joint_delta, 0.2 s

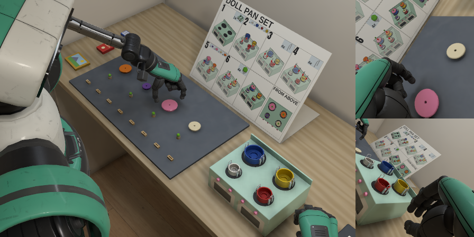R joints 23 22 -1 83 84 -74 -70, 538 -172 136, 21 46 -86, 36 79 50, 12, tips 15 33 124, 21 60 125, 4 61 125, -12 61 122, -28 63 109. L joints -2 82 -25 103 63 -25 17, 434 414 52, 1 -1 -100, -99 17 -1, 43, tips 15 -7 125, 15 -86 126, 6 -44 74, -10 -40 66, -21 -39 59. Torso joints 292. Base. Camera 99 -584 1029, 24 66 -71, 94 -34 0

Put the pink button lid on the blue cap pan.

Rt500500500i500500500m500500500r500500500l500501500 L500487497493490501498499i500500500m500500500r500500500l501500499
